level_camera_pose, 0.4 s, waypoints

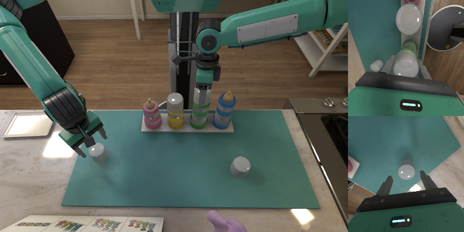R -286 578 315, 0 100 1, -63 1 -78, 78. L 88 496 455, -1 99 -14, 17 13 98, 58. Base. Camera 668, -2 80 60, 100 2 0
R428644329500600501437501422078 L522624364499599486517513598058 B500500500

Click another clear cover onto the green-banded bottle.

R428645329 L522625363501600495544504590048
